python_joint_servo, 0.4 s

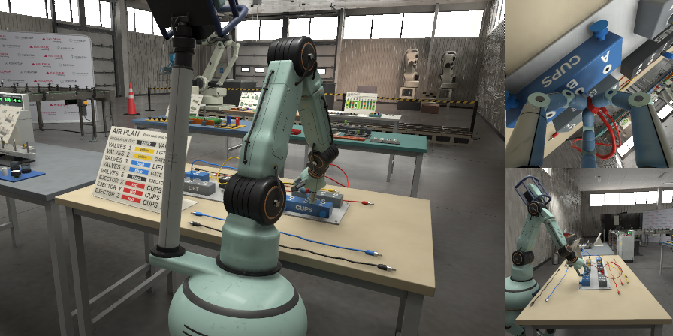R joints 14 9 133 99 30 -137, 451 -2 76, 57 33 -75, 63 41 66, 11, tips 0 -12 130, 12 7 132, -13 7 132. Torso joints 218. Base. Camera -809 -337 510, 88 40 -25, 42 -91 3
arm.servo_j([0.249, 0.162, 2.322, 1.729, 0.515, -2.387])
arm.gripper.move(0.011)
arm.move_thumb(0.000, -0.012, 0.130)
arm.move_index(0.012, 0.007, 0.132)
arm.move_middle(-0.013, 0.007, 0.132)
torso.move(0.218)
base.move(0.000, 0.000, 0.000)

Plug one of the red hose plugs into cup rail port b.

arm.servo_j([0.248, 0.153, 2.317, 1.701, 0.512, -2.354])
arm.gripper.move(0.000)
arm.move_index(0.004, 0.004, 0.127)
arm.move_middle(-0.005, 0.005, 0.127)
